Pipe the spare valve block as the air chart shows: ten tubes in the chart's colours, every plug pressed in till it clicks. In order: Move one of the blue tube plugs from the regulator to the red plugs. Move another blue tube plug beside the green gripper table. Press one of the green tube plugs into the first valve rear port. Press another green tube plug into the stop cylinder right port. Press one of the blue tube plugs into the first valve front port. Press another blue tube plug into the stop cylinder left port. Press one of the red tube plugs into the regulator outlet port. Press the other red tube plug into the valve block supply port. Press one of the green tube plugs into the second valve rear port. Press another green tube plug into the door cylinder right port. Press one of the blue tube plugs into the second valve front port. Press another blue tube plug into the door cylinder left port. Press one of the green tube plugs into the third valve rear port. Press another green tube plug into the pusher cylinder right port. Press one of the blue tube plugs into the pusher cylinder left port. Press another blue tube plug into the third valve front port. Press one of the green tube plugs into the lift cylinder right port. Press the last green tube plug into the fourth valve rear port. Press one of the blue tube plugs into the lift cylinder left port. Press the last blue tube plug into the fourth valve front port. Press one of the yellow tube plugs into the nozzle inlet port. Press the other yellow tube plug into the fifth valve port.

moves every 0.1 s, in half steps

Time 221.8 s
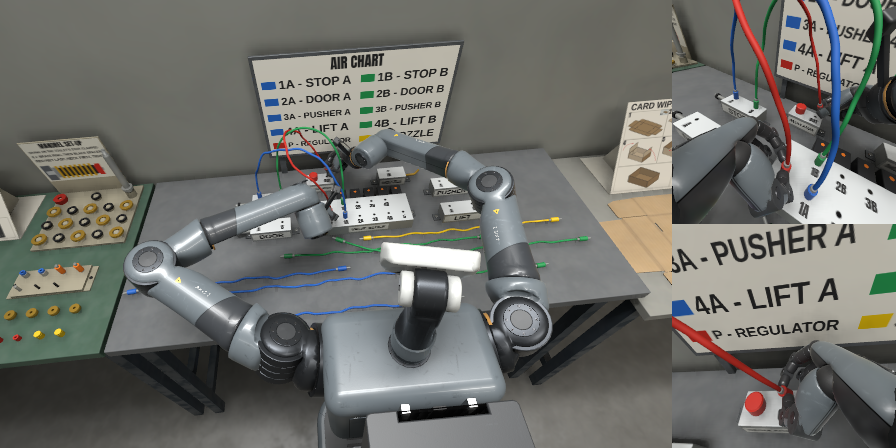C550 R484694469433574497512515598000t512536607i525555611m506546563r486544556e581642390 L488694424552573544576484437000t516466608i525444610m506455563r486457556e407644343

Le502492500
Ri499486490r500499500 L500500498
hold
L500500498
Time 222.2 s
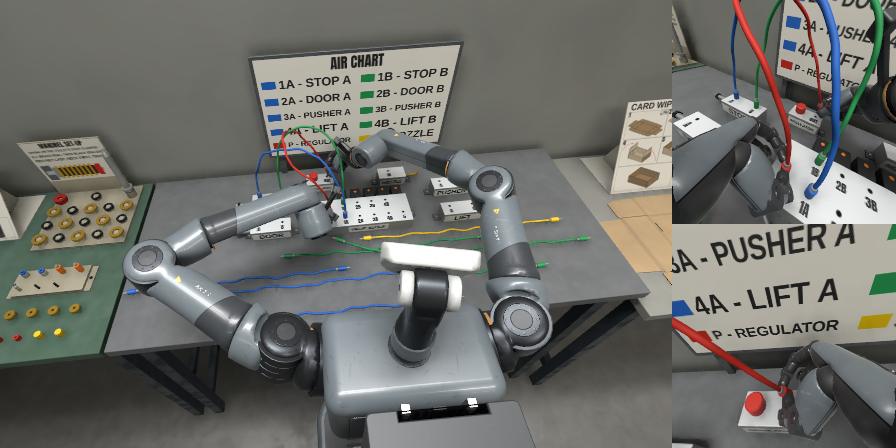C550 R484694469433574497512515598000t512536607i525555611m506546563r486543556e581642390 L488694423552573544576484437000t516466608i525444610m506455563r486457556e407643343

hold
hold
R500500498498502504500
R500500500493502512500
R500500500489502519500 Lt502488494i499511493
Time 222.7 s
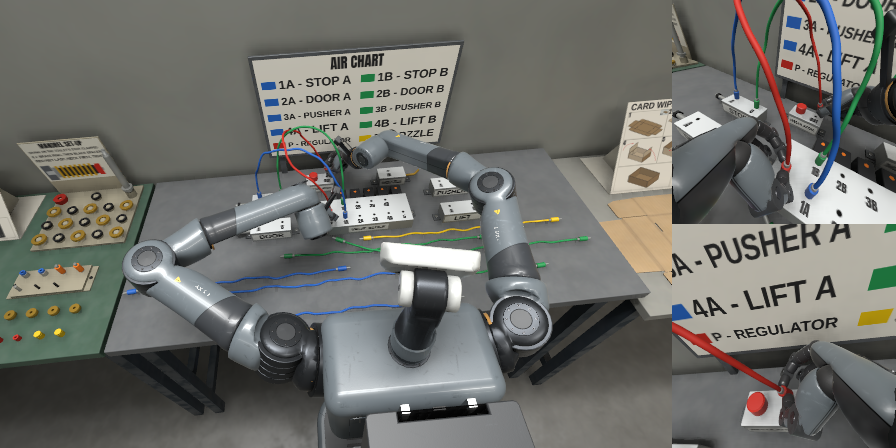C550 R484694469429570495512520597000t512536607i525555611m506546563r486543556e582643390 L488694423552573544576484437000t516466608i525444610m506455563r486457556e407643343

R500502502486502527500
R500502502484502531500
R500502502482504531500t508513494i499485490
R500500502486504525500
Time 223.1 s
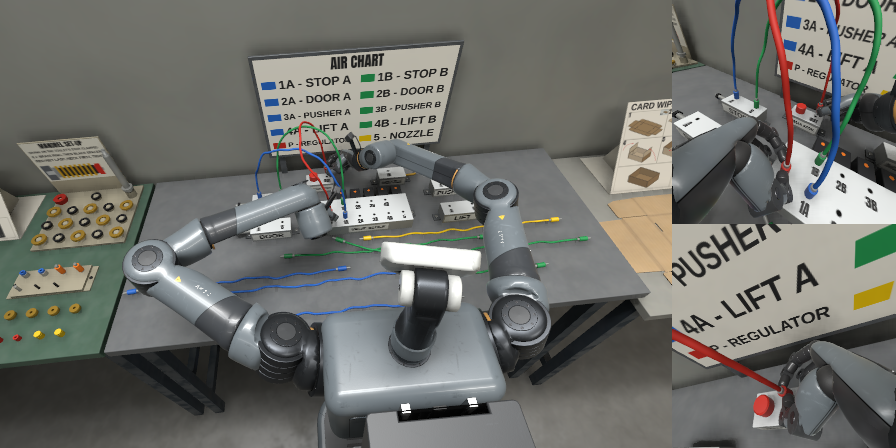C550 R483694469416553489509534594000t512536607i525555611m506546563r486543556e587652391 L488694423552573544576484437000t515466608i525443610m506455563r486457556e407643343

R500500500493502516500t508514493i499484489
R500498500495500508500t508512494i499486490
R500500498498500506500
hold
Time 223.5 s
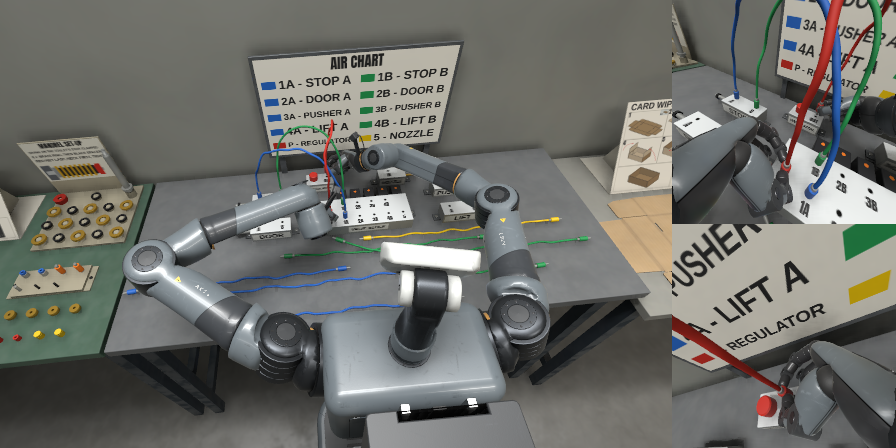C550 R483694469413547488507537593000t512535607i525555611m506546563r486543556e588656391 L488694423552573544576484437000t515466608i525443610m506455563r486457556e407643343

hold
hold
hold
hold
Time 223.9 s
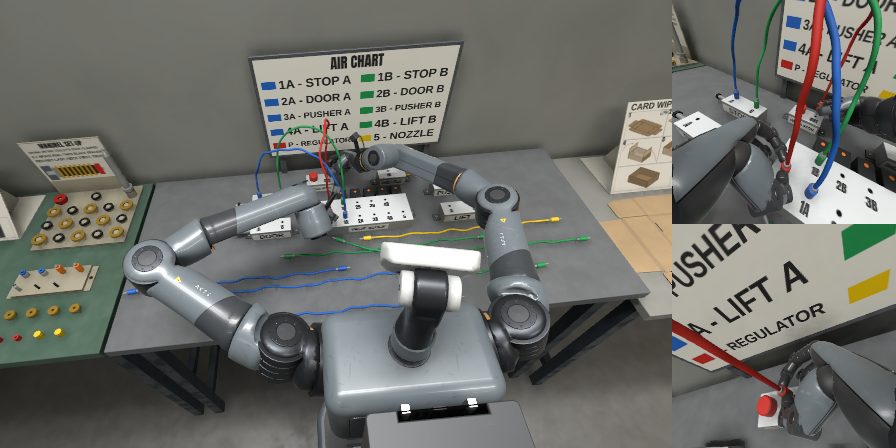C550 R483694469412547488507537593000t513535608i525555611m506546563r486543556e588656391 L488694423552573544576484437000t515466608i525443610m506455563r486457556e407643343

hold
hold
hold
hold
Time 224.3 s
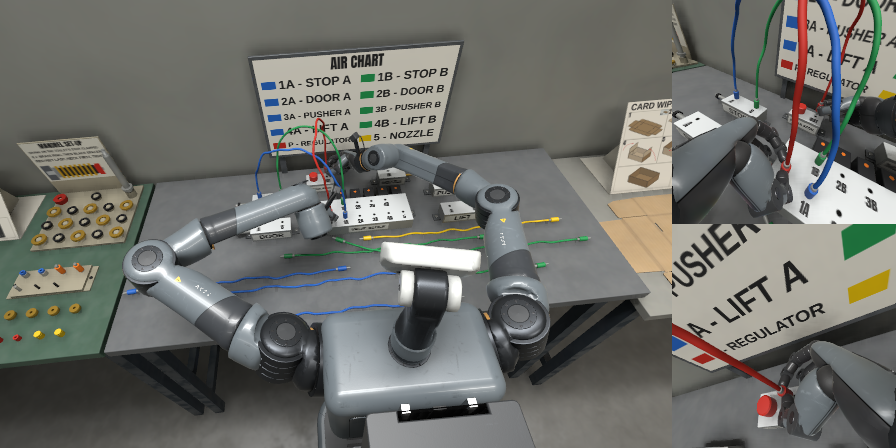C550 R483694469412547488507537593000t513535608i525555611m506546563r486543556e588656391 L488694423552573544576484437000t515466608i525443610m506455563r486457556e407643343

hold
R498502502 L500500502502500502500
R498506502504500500500 L502502502504500504500
R500506502 L502504502
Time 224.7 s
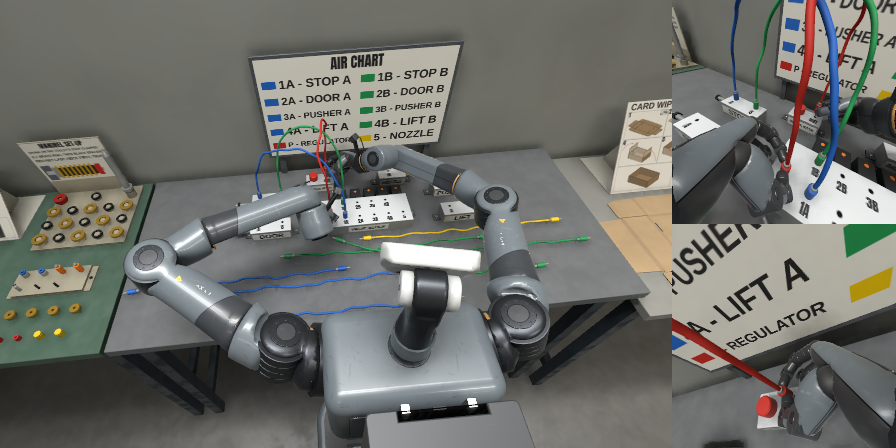C550 R483695469412547488507536593000t513535608i525555611m506546563r486543556e588657391 L488695424551574545576486437000t515466608i525443610m506455563r486457556e407643344

R502504500
R500504500 L500504500
R500506500 L500506498
R500506500 L500506500
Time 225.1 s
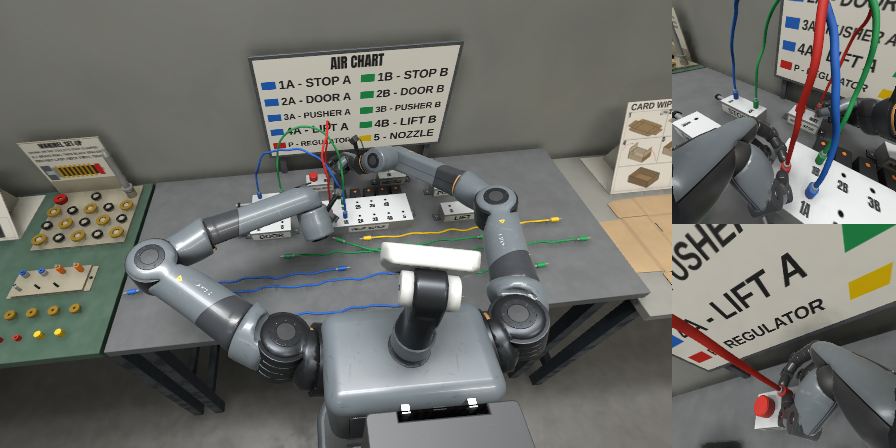C550 R483696469412547489507536593000t513535608i525555611m506546563r486543556e588658391 L488696424551574545577486437000t515466608i525443610m506455563r486457556e408644344

R500506500 L500506500
R500508498 L500508500
R500510500t506513494 L500508500
R500508500t506514494i499485490 L500506500
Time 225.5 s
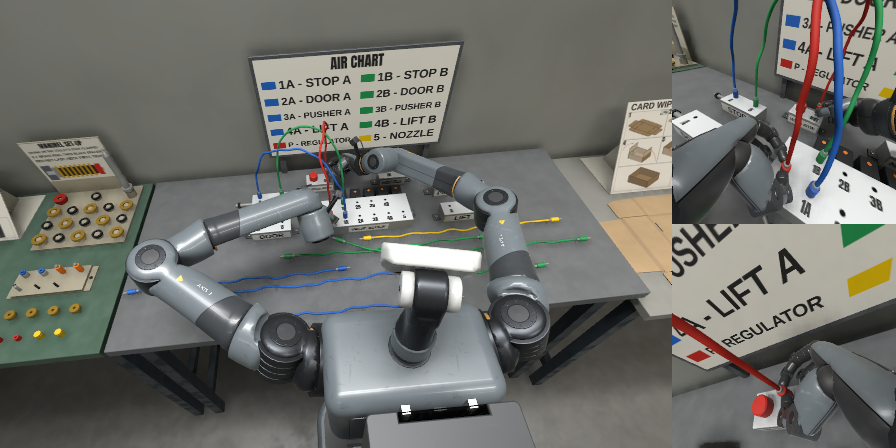C550 R483697469412547489507535593000t513535608i525555611m506546563r486543556e588659391 L488697424551573545577486437000t515466608i525443610m506455563r486457556e408644344

Rt507517492i499483488 Lt504486492i499514491m500500501
Rt507519490i499482486 Lt504483491i499516490
Rt507521488i498480484 L500504500t505481490i499518488
Rt508523487i498478482 Lt505479488i499519486
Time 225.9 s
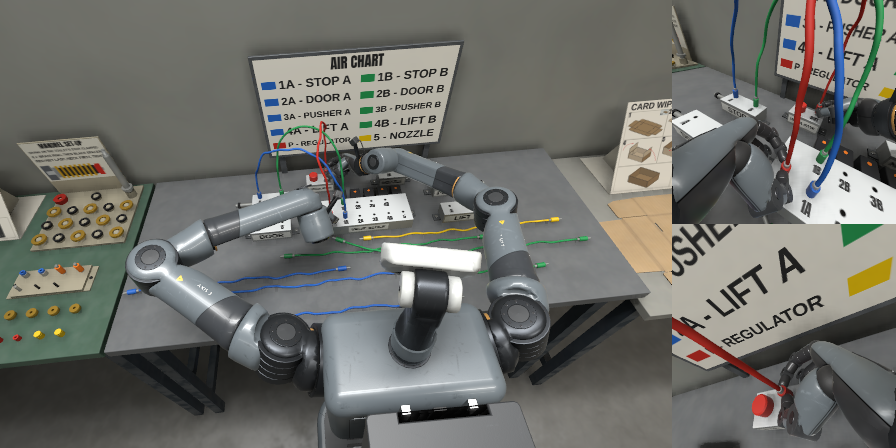C550 R483697469412547489507535593000t512535607i525555611m506546563r486543556e588659391 L488697424550573546577486437000t515466608i525444610m506455563r486457556e408644344

Rt508525485i498476480 L500506500t505477486i498521484
Rt509525485 L500510502t505476485i498522483
R502506502500498494500 L500514502
R506508504501496484500i498478481 L500516502t506476485
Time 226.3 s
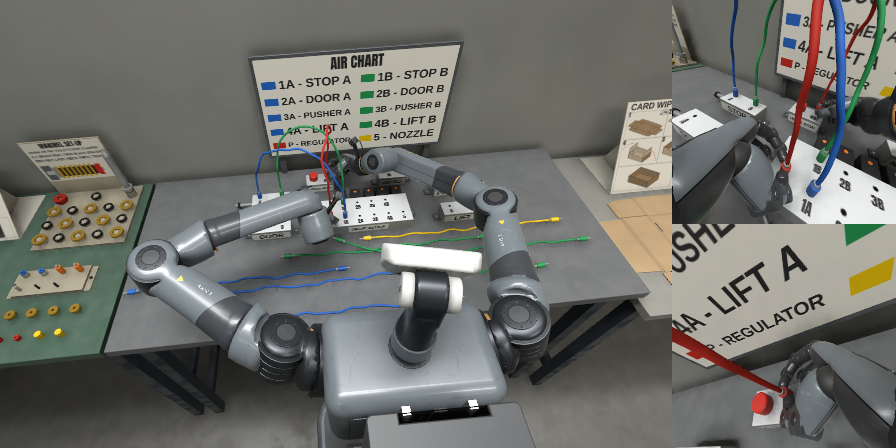C550 R483697469414549488507535593000t510536607i524554610m506546563r486543556e588658391 L488698424551573546576487437000t514466608i525444610m506455563r486457556e408645344

R504514506502496478500 L500520502
R504518506502498478500 L500524502
R504524506501500484500 L500524502
R504530506
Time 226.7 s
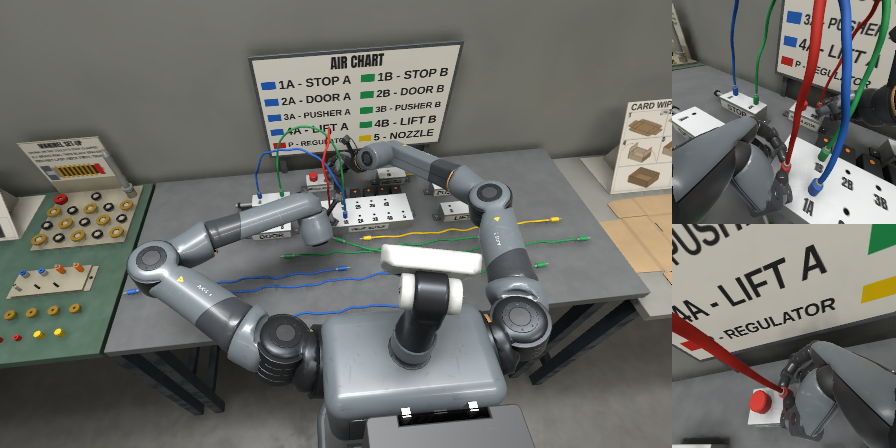C550 R483697469420559488510532594000t510535607i524553610m506546563r486543556e584654391 L488699424551573546577487437000t515466608i525444610m506455563r486457556e408645345

R504532506 L502516504496500502500
L500516504
hold
hold
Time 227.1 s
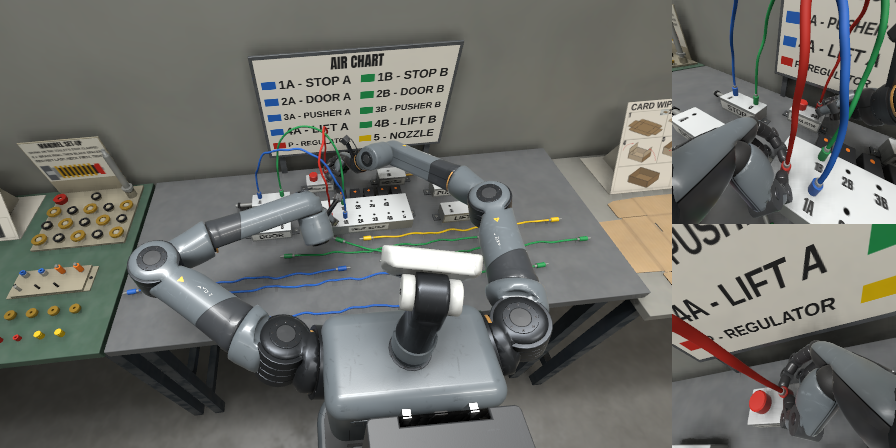C550 R483697469420559488510532594000t510535607i524553610m506546563r486543556e583654391 L488699424550573546577487437000t515466608i525444610m506455563r486457556e408645345

hold
hold
R502516504498500498500
R500504504
R502502506500500500500
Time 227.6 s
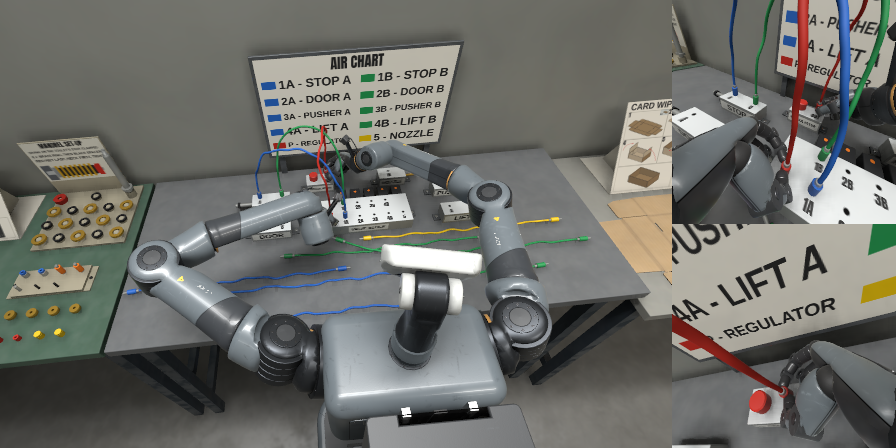C550 R483697469421559488510533594000t510536607i524553610m506546563r486543556e583653391 L488699424550573546576487437000t515466608i525444609m506455563r486457556e408645345

R505502510
R505504514
R505506514
R505510512
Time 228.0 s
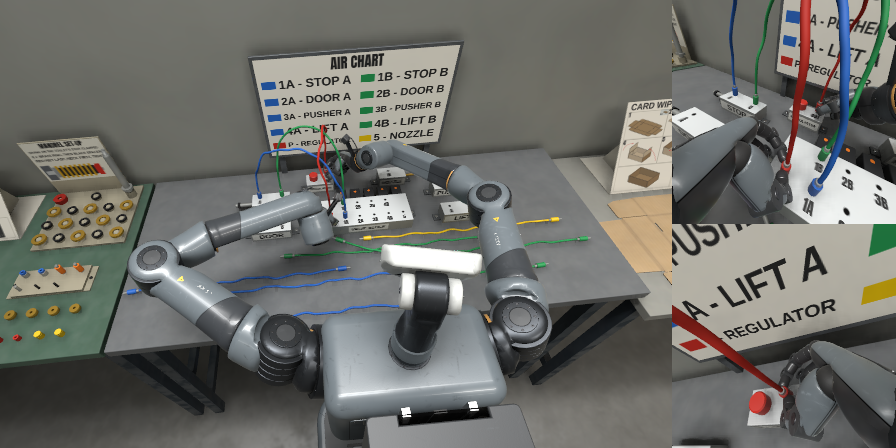C550 R483697469420559488510533594000t510535607i524553610m506546563r486543556e583654391 L488699424550573546576487437000t515466608i525444610m506455563r486457556e408645345

R505516510
R503522508
R504528506
hold
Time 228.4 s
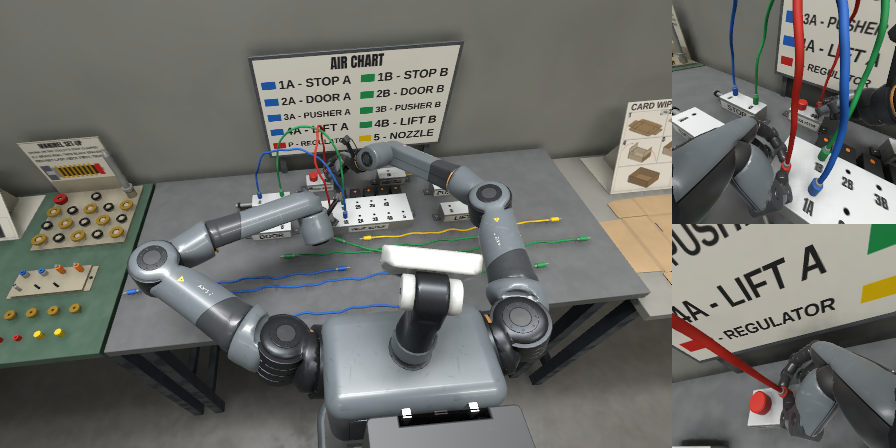C550 R483697469420558488510532594000t510535607i524553610m506546563r486543556e583654391 L488699424550573546577487437000t515466608i525443610m506455563r486457556e408645345

hold
hold
R503524508
R502514504
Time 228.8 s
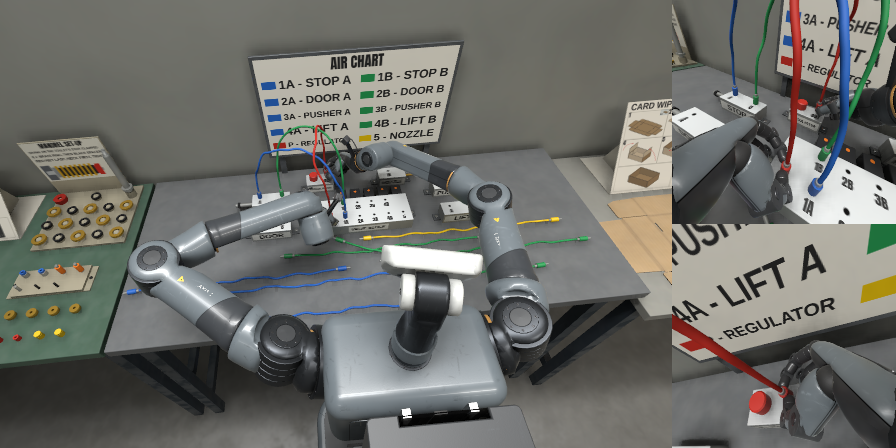C550 R483697469420559488510532594000t510535607i524553610m506546563r486543556e583654391 L488699424550573546577487437000t515466608i525443610m506455563r486457556e408645345

R500504502500500500500
R502502506
R501502510
R503502514
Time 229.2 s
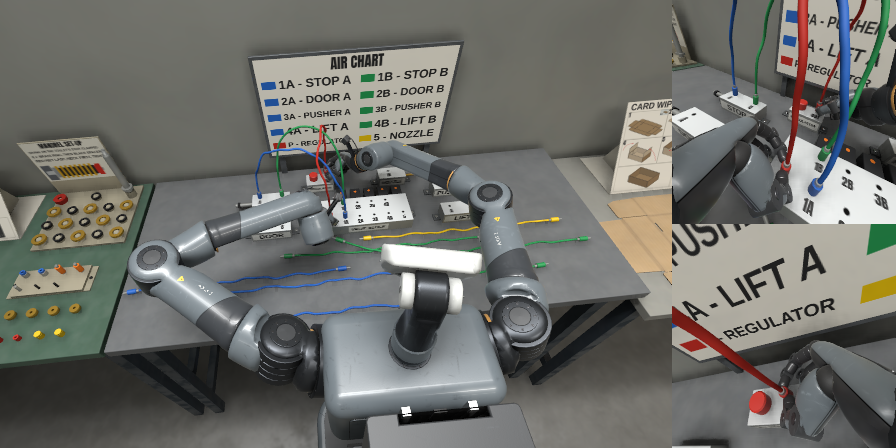C550 R483697469420559488510532594000t510535607i524553610m506546563r486543556e584654391 L488699424550573546576487437000t515466608i525444610m506455563r486457556e408645345

R503504514
R503510512
R503516510
R501524508
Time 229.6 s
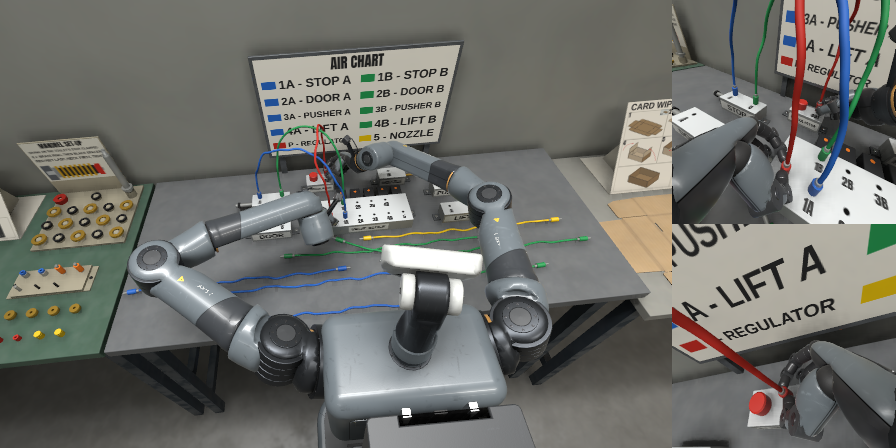C550 R483697469419558488509532594000t510535607i524553610m506546563r486543556e583655391 L488699424550573546577487437000t515466608i525443610m506455563r486457556e408645345

R502528506
R504528506
hold
hold
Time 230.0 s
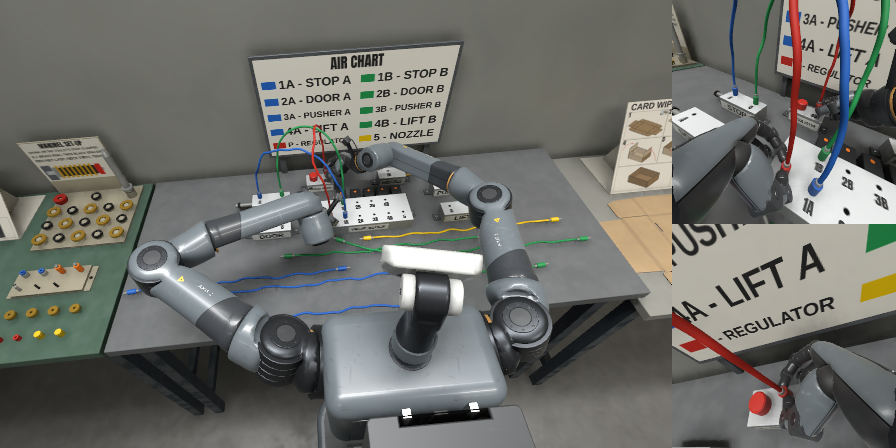C550 R482698469419558489510532594000t511535607i524553610m506546563r486543556e584655391 L488699424550573546577487437000t515466608i525443610m506455563r486457556e408645345

hold
R500512504t508520490i499482487
R500500500t503507497i500493496
R498496502500500500500t500499500i500501500 L500516502
R498498502502500498500t500498500
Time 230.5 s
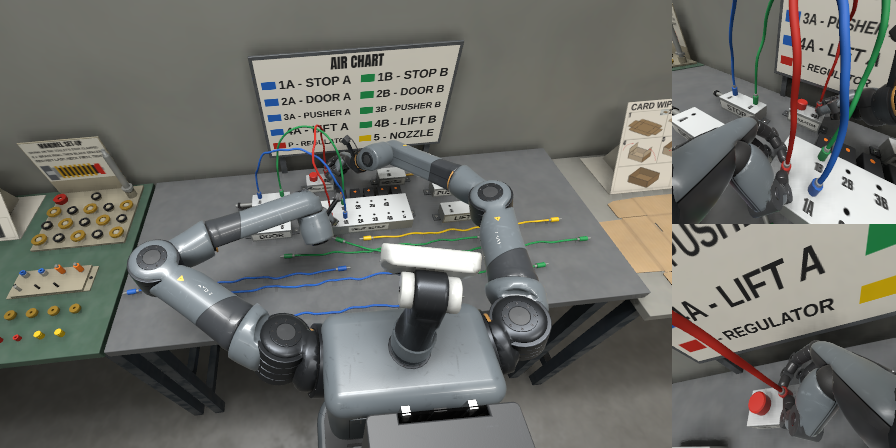C550 R483697469420558489510532594000t510535607i525555611m506546563r486543556e584654391 L488699424550574545576487437000t515466608i525444609m506455563r486457556e408645345

R498500500509498481500t500497500i500501499
R500500498517496459500t500497500i500501499
R500498498522496449500t502494501i501506499m500499502r500499502e449424490
R502498500520496451500t507503501i500498499m500498512r500498511
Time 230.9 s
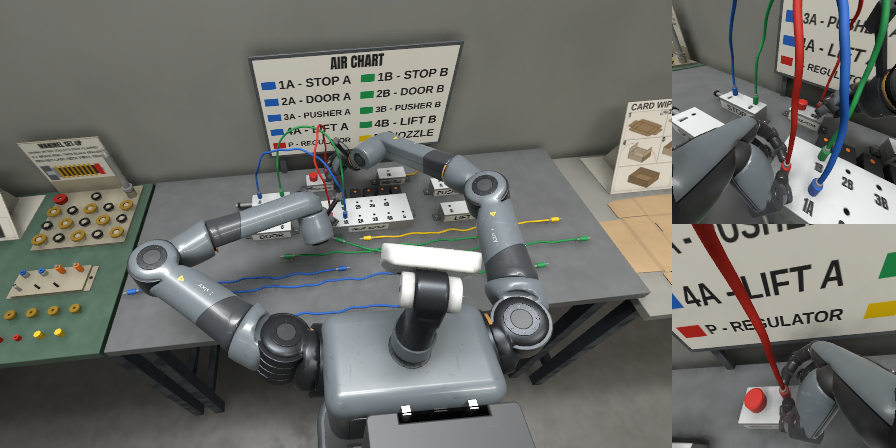C550 R484698469436576495514519597005t510531607i525558610m506545563r486542557e578644390 L488699424550573545576487437000t515466608i525444609m506455563r486457556e408645345

R504498502512498467500t507506500i500498498
Rt505505500i500498499
Rt502500499i500498498r500500502
Rt502508496i499489494m500500499r500500499
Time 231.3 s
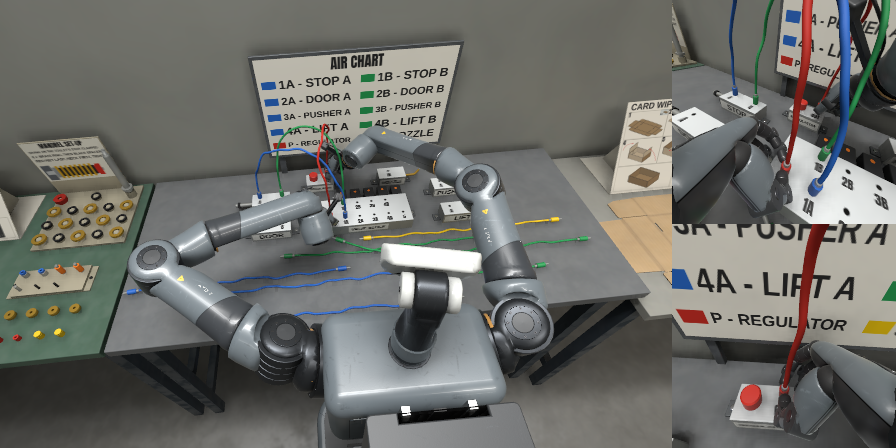C550 R485698469447585499515511598002t517533608i525559610m506543574r487541567e573639389 L488699424550574545576487437000t515466608i525444609m506455563r486457556e408645345

Rt503517491i499481488m500500497r500500497
Rt504523486i498477483
R500506500t504522487m500500497r500500497
R500512500i498477482m500500497r500500497
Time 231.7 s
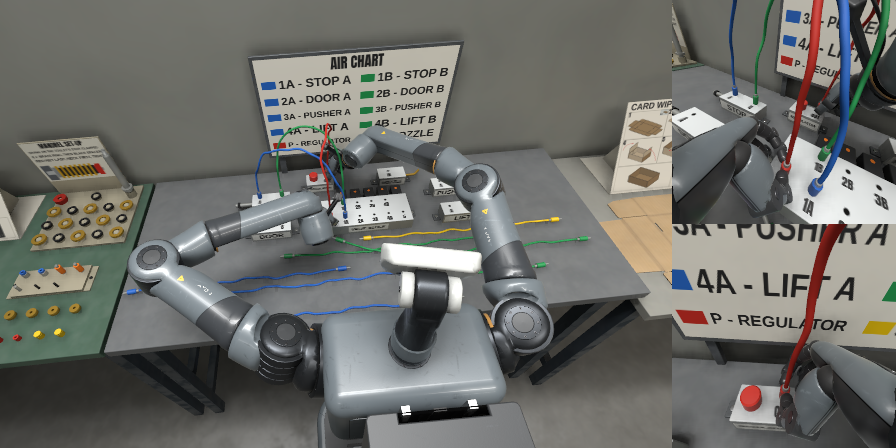C550 R484697469447585499515511598000t514535607i525558610m506544571r487541564e573639389 L488699424550573545576487437000t515466608i525444609m506455563r486457556e408645345

R502516502m500500497r500500497
R502520502m500500497r500500497
R502522502t508521488m500500497r500500497
R502526502
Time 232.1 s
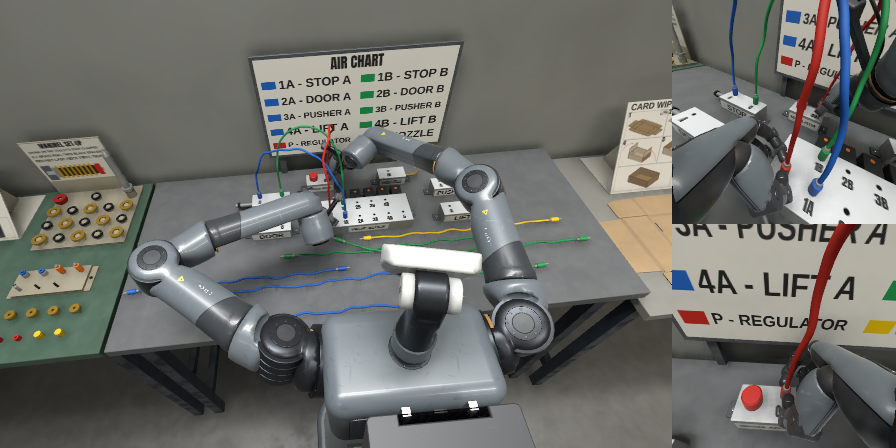C550 R484698469447585499515510598000t512535606i525557610m506544568r487541560e573639389 L488699424550573546576487437000t515466608i525444609m506455563r486457556e408645345

Rm500500497r500501497
hold
hold
Rt509521489m500501498r500501499
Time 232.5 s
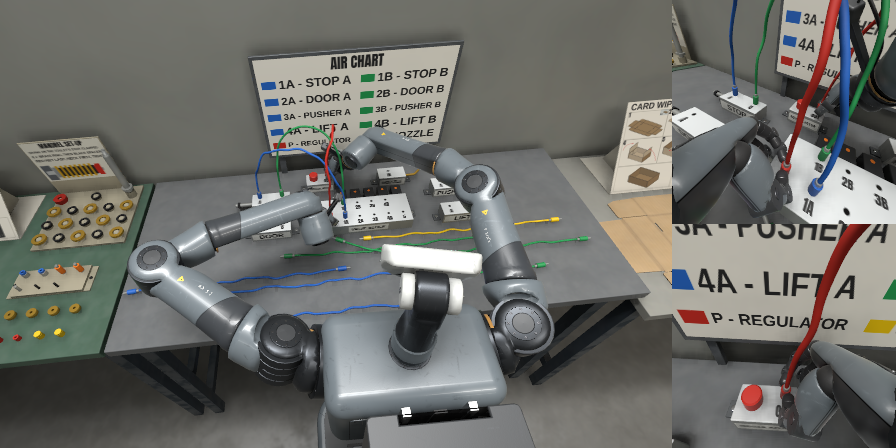C550 R484698469447585499515510598000t513535606i525557610m506544565r487542557e573639389 L488699424550573546576487437000t515466608i525444609m506455563r486457556e408645345

hold
hold
R504528502
R504530502
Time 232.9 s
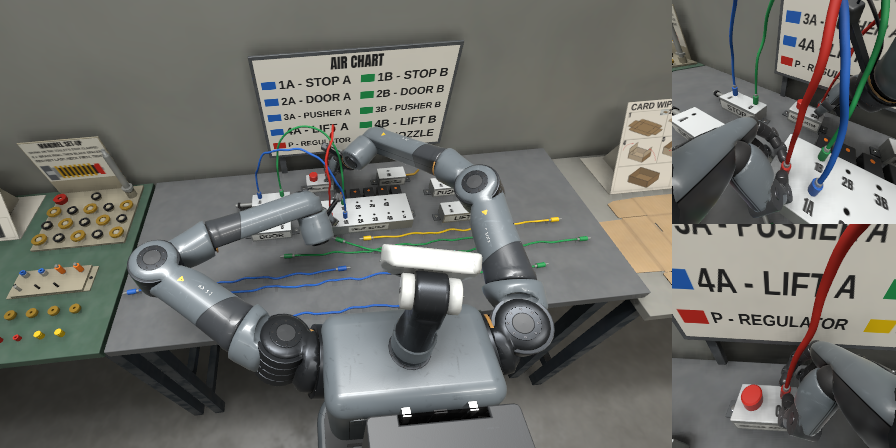C550 R484698469447585499515510598000t513535606i525557610m506545563r486542557e573640389 L488699424550573546576487437000t515466608i525444609m506455563r486457556e408645345

hold
hold
hold
R502512502t505512495i499486491 L500508502t504485493i499513492
R500502500500500500500t501501500i500498500 L502502500t500499499i500502499
